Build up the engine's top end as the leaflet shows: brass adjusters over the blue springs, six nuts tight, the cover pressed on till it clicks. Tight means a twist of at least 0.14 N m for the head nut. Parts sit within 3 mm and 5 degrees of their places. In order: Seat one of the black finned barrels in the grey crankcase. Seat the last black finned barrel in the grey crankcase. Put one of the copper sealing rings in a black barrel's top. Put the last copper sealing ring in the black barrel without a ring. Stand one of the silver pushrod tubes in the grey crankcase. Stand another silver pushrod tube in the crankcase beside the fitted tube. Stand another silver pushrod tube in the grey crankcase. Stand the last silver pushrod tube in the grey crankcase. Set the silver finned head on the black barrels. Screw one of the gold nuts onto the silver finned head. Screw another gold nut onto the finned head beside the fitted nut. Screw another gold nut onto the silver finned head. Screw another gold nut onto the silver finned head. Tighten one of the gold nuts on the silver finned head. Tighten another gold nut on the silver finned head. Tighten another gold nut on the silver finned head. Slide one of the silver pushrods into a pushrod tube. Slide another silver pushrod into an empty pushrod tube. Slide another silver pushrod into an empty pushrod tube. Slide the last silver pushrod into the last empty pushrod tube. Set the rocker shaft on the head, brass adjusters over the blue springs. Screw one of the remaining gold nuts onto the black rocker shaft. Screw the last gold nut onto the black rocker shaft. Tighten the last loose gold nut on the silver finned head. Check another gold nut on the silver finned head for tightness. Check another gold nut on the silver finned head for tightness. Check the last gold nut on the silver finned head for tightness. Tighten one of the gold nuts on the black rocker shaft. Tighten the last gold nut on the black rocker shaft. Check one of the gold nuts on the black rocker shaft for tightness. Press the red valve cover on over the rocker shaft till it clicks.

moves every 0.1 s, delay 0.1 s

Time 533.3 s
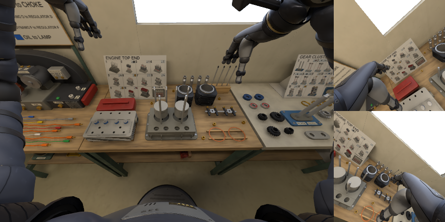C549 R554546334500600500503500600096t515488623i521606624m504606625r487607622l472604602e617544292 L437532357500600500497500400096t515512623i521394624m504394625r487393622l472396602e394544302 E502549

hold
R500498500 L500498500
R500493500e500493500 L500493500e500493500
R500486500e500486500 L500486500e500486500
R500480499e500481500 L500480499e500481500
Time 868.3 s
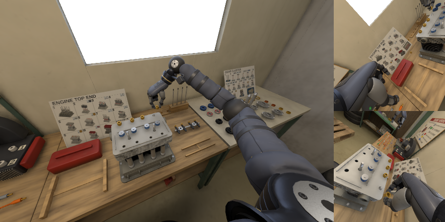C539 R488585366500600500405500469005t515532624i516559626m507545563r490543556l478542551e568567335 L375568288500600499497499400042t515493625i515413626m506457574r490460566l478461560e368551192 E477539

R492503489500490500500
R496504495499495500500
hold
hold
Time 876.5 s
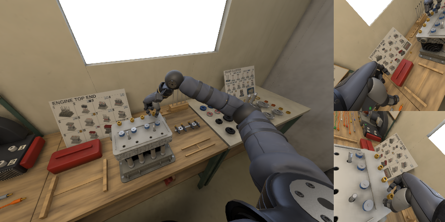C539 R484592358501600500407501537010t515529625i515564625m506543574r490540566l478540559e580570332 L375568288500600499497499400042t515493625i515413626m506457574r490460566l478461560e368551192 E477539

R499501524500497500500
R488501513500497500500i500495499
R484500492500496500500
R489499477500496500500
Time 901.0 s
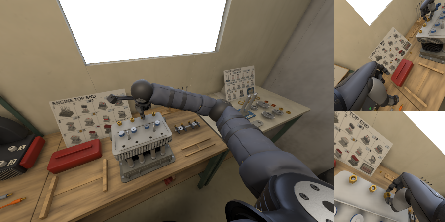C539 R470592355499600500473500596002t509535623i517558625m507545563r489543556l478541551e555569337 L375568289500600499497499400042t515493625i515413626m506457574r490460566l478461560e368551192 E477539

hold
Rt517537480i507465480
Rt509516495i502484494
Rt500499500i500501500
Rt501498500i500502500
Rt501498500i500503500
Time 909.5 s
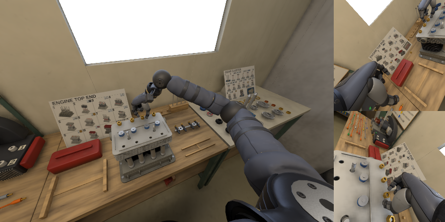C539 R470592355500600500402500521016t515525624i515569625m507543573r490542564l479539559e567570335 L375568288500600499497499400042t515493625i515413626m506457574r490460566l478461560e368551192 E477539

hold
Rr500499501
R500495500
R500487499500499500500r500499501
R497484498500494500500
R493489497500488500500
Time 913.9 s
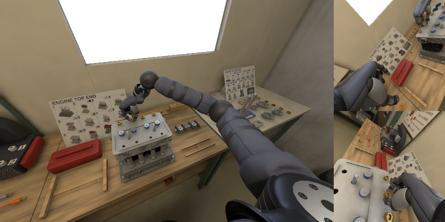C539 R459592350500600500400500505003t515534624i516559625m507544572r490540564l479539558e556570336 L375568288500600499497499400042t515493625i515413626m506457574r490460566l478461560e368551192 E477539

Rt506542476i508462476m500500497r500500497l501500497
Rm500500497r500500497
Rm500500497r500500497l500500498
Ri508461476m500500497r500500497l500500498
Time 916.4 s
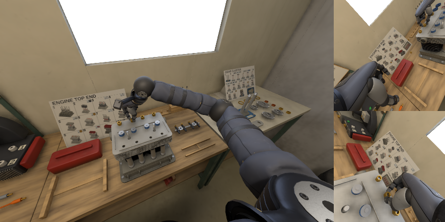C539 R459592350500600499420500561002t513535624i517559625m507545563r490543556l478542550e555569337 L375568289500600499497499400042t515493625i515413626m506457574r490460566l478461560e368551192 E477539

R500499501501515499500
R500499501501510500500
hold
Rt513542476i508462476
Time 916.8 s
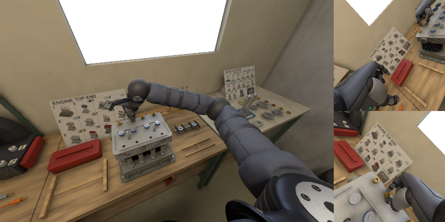C539 R458592350500600500434500575002t511535624i517559625m507545563r490543556l478542550e553568337 L375568289500600499497499400042t515493625i515413626m506457574r490460566l478461560e368551192 E477539

hold
R501499501500501499500
R501499501500507499500
R501499501500513500500
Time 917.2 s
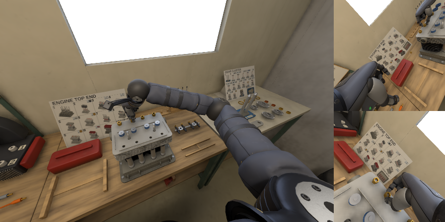C539 R458592350500600500435500576002t511535624i516559625m507545563r490543556l478542550e552568337 L375568289500600499497499400042t515493625i515413626m506457574r490460566l478461560e368551192 E477539

R501499501500516500500t514542476i508462477
R501499501500516499500
R501499501500510499500
R502499501500504500500t517542476
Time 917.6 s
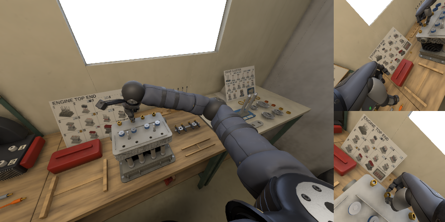C539 R458593350500600500452500588002t510535623i517559625m507545563r490543556l478542550e548567337 L375568289500600499497499400042t515493625i515413626m506457574r490460566l478461560e368551192 E477539

R502499501
hold
R501499501500501499500t518542475
R501499501499507499500
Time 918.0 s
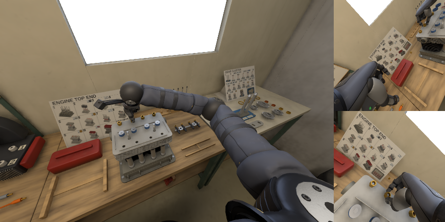C539 R458592350500600500454500589002t510535623i517559625m507545563r490543556l478542550e548567337 L375568289500600499497499400042t515493625i515413626m506457574r490460566l478461560e368551192 E477539

R502499501499513500500
R502499501500515500500
R502499501500515499500t520542475e489494500
R502499501500510499500
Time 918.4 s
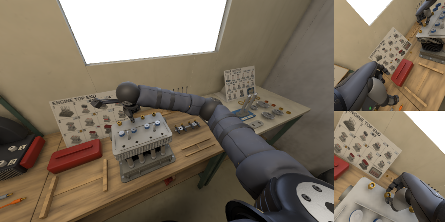C539 R458593350499600499465500594002t509535623i517559625m507545563r490543556l478542550e544567337 L375568288500600499497499400042t515493625i515413626m506457574r490460566l478461560e368551192 E477539

Rt522542474i508463477
hold
hold
R501500500500500500500
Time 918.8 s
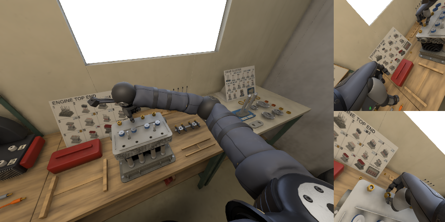C539 R458592350500600500475500597002t508535623i517558625m507545563r490543556l478542550e542566337 L375568288500600499497499400042t515493625i515413626m506457574r490460566l478461560e368551192 E477539

hold
hold
hold
Rt515528488i503476489
Rt503505499i500496499
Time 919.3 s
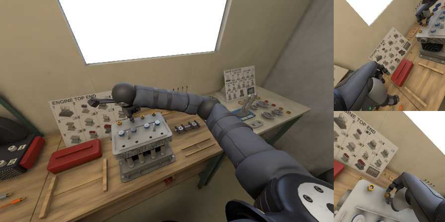C539 R458592350499600500475500597002t508535623i517558624m507545563r490543556l478542550e542566337 L375568289500600499497499400042t515493625i515413626m506457574r490460566l478461560e368551192 E477539

Rt500499500i499501500
Rt500497500i499502500
Rt501497500i499503500
Rt502493500i499506500m500499502r500499501l500499501
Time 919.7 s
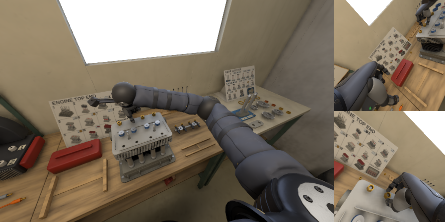C539 R458592350500600500475500597007t507532623i517561625m507545563r490543556l478542550e542566337 L375568289500600499497499400042t515493625i515413626m506457574r490460566l478461560e368551192 E477539

Rt505492500i498509500m500499505r500499502l500499503
Rt505495501m499500506r500498506l501498506
Rt504499501i499502500m499500506r500499504
Rt503501500i500498500m500500506r500497504l500500502
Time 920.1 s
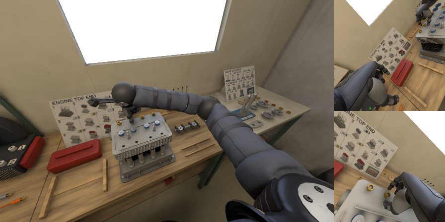C539 R458592350500600500475500597018t512524624i515570625m506544568r490541560l479540555e542566337 L375567289500600499497499400042t515493625i515413626m506457574r490460566l478461560e368551192 E477539

Rt502501500i500498500m500499504r500498503l500500502
Rm500500503r500499503
Rm500500502
Rr500501501l500500502
Rr500501501
Rr500501501
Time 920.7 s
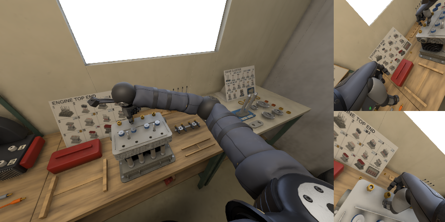C539 R458592350500600500475500597016t515525624i515569625m506544574r490539565l478539559e542566337 L375567288500600499497499400042t515493625i515413626m506457574r490460566l478461560e368551192 E477539

hold
Rr500500501
hold
Rl501500500
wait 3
R501490500500499500500
R500482500500496499500
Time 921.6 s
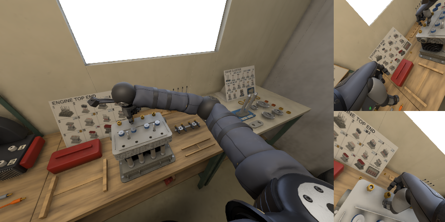C539 R458592350500600500475500597016t515525624i515569625m506544574r490540566l479539559e542566337 L375567289500600499497499400042t515493625i515413626m506457574r490460566l478461560e368551192 E477539

R498485499500490499500
R496493498500484500500
R496497499500481501500
R496499499500481500500
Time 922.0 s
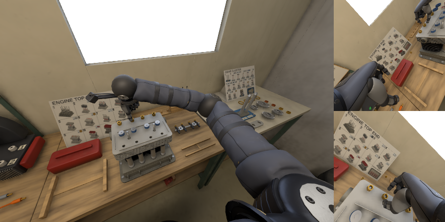C539 R457587350501600500462500592016t515525624i515569625m506544574r490540566l479539559e543563337 L375568289500600499497499400042t515493625i515413626m506457574r490460566l478461560e368551192 E477539

R496500498500481500500
R495499497500481500500
R495499498500481501500
R496500498500481501500
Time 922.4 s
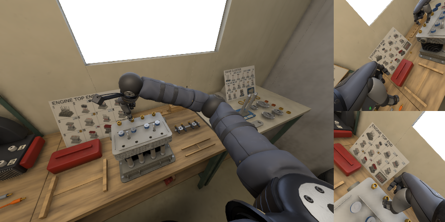C539 R455586349501600500437501578016t515525624i515569625m506544574r490540566l479539559e547564337 L375567288500600499497499400042t515493625i515413626m506457574r490460566l478461560e368551192 E477539

R496500498500481500500
R496499498500482500500e503500500
R495499498499482500500e503500500
R495500498499481500500e502501500
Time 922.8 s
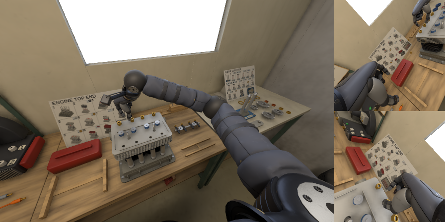C539 R453586348501600500418500557016t515525624i515569625m506544574r490540566l479539559e549565337 L375567288500600499497499400042t515493625i515413626m506457574r490460566l478461560e368551192 E477539

R495500498500481500500e500501500
R496500498500481501500
R496499497500481501500
R495500498500481500500
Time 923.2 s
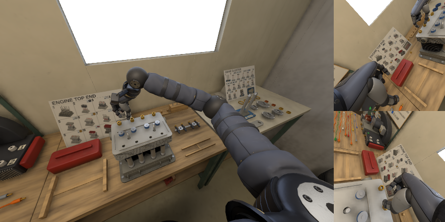C539 R451586347501600500405501531016t515525624i515569625m506544574r490540566l479539559e549566337 L375567288500600499497499400042t515493625i515413626m506457574r490460566l478461560e368551192 E477539

R495499498500481500500
R495500498500481500500
R495500498500481500500
R496500498500481500500
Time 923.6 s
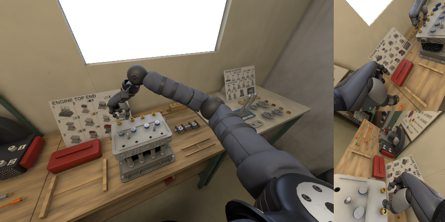C539 R449586346501600500400501503016t515525624i515569625m506544574r490540566l479539559e546567337 L375567289500600499497499400042t515493625i515413626m506457574r490460566l478461560e368551192 E477539

R496501497500481500500
R495502498500481500500
R495503498500481500500
R495505498500482500500
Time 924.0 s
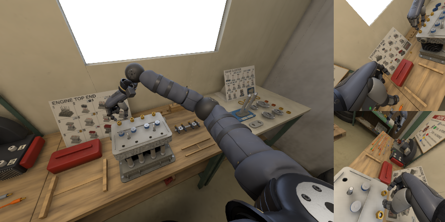C539 R447586345501600500403501475016t515525624i515569625m506544574r490540566l479539559e540567336 L375567289500600499497499400042t515493625i515413626m506457574r490460566l478461560e368551192 E477539

R497511498500487500500
R499516499500492500500
R500511500
R500504500
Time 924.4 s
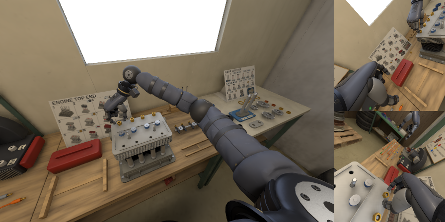C539 R446591344500600500410501456016t515525624i515569625m506544574r490540566l479539559e536569335 L375567289500600499497499400042t515493625i515413626m506457574r490460566l478461560e368551192 E477539

hold
hold
hold
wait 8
R500499500500514500500t501501500i500499500
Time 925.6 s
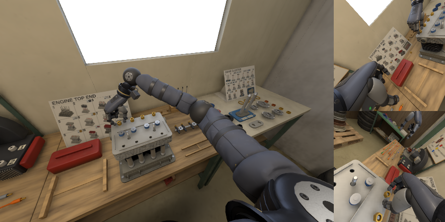C539 R445592344500600500411501455016t515525624i515569625m506544574r490540566l479539559e536570335 L375567289500600499497499400042t515493625i515413626m506457574r490460566l478461560e368551192 E477539

R500500500500528500500t501506499i501494499m500500499r500500499l500500499
R501500500500534500500t500503500i500498500m499500500l500499500e521499503
R501500499501532501500t499499500i499501500r500501500
R500499499501520501500t500497501m500500501r500500501l500500501
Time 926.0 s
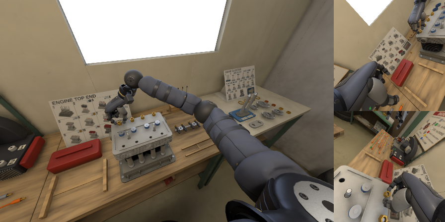C539 R445592345501600500401501487010t515529624i516565625m506544574r490540565l479539559e542570336 L375567289500600499497499400042t515493625i515413626m506457574r490460566l478461560e368551192 E477539

hold
Rt500499500
R500500501500500500500
hold
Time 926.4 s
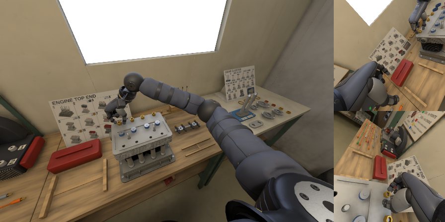C539 R445592344500600501400500505014t515526625i515568625m506544575r490540566l479539560e544569336 L375568289500600499497499400042t515493625i515413626m506457574r490460566l478461560e368551192 E477539

R500500500499500500500
R499501500t500504500i500497500
R498501500499501500500t500505500i500496500
Rt500505500
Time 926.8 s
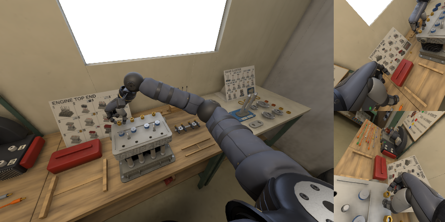C539 R445592345500600500400500505013t515527624i515567625m506544575r490540566l479539560e544570336 L375567289500600499497499400042t515493625i515413626m506457574r490460566l478461560e368551192 E477539

Rt500504500i500496500
Rt500504500i500496500
Rt500499500i501496500
Ri501496500
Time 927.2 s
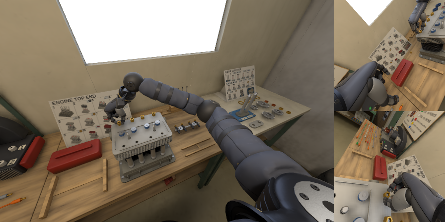C539 R445592344500600500400500506006t515532625i515562625m506544575r490540566l479539560e543570336 L375567288500600499497499400042t515493625i515413626m506457574r490460566l478461560e368551192 E477539

Rt501517495i502485495m500500498r500501498l500500499
Rt503533486i505471485m500500497r500500497l500500497
Rt506543476i509461475m500500497r500500497l501500497
Rm500500497r500500497
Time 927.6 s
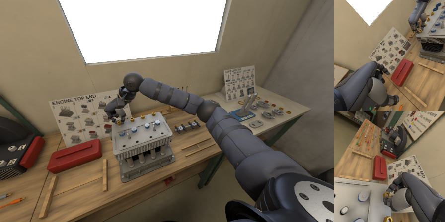C539 R445592344500600500400500506003t515533624i516559625m506544573r490540565l479539559e543570336 L375567288500600499497499400042t515493625i515413626m506457574r490460566l478461560e368551192 E477539

Rt506542477m500500497r500500497l501501497
Rm500500497r500500497
Rm500500497r500500497l500500498
Rm500500497r500500497l500500498
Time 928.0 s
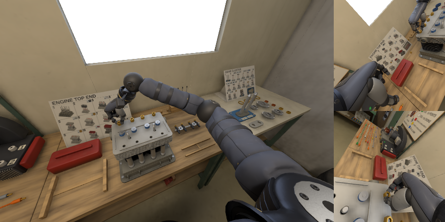C539 R445592344500600500400500506002t515534624i516559625m506544569r491540561l479540555e543570336 L375567289500600499497499400042t515493625i515413626m506457574r490460566l478461560e368551192 E477539

hold
Rm500500497r499501498l500501498
R500500500500501500500
R500500500500506500500m500500497
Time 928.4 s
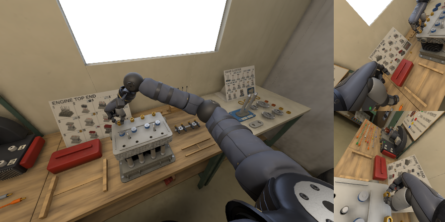C539 R445592344500600500400500506002t515534624i516559625m507544565r490541558l479540552e543570336 L375567289500600499497499400042t515493625i515413626m506457574r490460566l478461560e368551192 E477539

R501499500500512500500t507542476m500501498r500501499l500501499
R500499500500515500500
R500500500500515500500
R500499500500515500500r500502499
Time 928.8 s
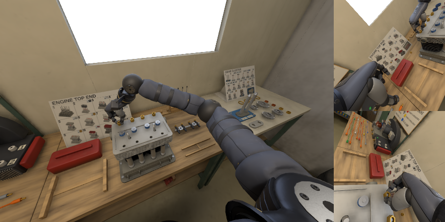C539 R445592344500600499403500523003t514534624i516559625m507545563r490541557l478542551e544569336 L375567289500600499497499400042t515493625i515413626m506457574r490460566l478461560e368551192 E477539

R500499500500515500500
R500499500500515499500
R500499500500514499500
R500499500501509500500
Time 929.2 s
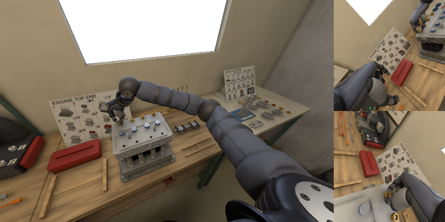C539 R445592344500600499410501544003t513534624i516559625m507545563r490543556l478542551e544569336 L375567288500600499497499400042t515493625i515413626m506457574r490460566l478461560e368551192 E477539

Re502495501
hold
hold
R500499501500507500500
